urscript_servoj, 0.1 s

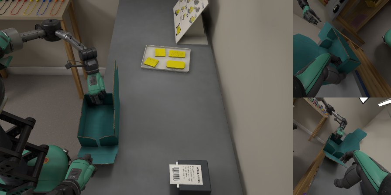R joints 80 62 -54 70 129 -85 -77, 557 -313 126, 12 32 -94, 10 94 33, 62, tips 15 8 125, 24 85 126, 7 85 126, -10 40 66, -21 39 60. L joints 84 51 -73 103 91 -64 -40, 529 111 38, 21 10 -97, -10 99 8, 6, tips 14 -38 124, 23 -59 124, 6 -58 123, -10 -44 54, -22 -42 50. Torso joints 199. Base. Camera 786 -731 973, -3 68 -73, 100 3 -1
servoj([1.3883, 1.0799, -0.9505, 1.2288, 2.2502, -1.4861, -1.3482]) # right
rq_move(89) # right
set_thumb([0.015, 0.008, 0.125]) # right
set_index([0.024, 0.085, 0.126]) # right
set_middle([0.007, 0.085, 0.126]) # right
set_ring([-0.010, 0.040, 0.066]) # right
set_little([-0.021, 0.039, 0.060]) # right
servoj([1.4694, 0.8833, -1.2658, 1.7981, 1.5937, -1.1179, -0.7063]) # left
rq_move(240) # left
set_thumb([0.014, -0.038, 0.124]) # left
set_index([0.023, -0.059, 0.124]) # left
set_middle([0.006, -0.058, 0.123]) # left
set_ring([-0.010, -0.044, 0.054]) # left
set_little([-0.022, -0.042, 0.050]) # left
set_torso([0.199])
set_base([0.000, 0.000, 0.0000])

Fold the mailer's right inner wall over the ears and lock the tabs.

servoj([1.3871, 1.0742, -0.9486, 1.1996, 2.2504, -1.5008, -1.3587]) # right
set_index([0.024, 0.086, 0.125]) # right
servoj([1.4573, 0.8795, -1.2752, 1.7912, 1.5932, -1.1119, -0.7082]) # left
rq_move(254) # left
set_thumb([0.017, -0.057, 0.117]) # left
set_index([0.023, -0.057, 0.123]) # left
set_middle([0.006, -0.056, 0.122]) # left
set_ring([-0.010, -0.044, 0.055]) # left
set_little([-0.021, -0.042, 0.051]) # left
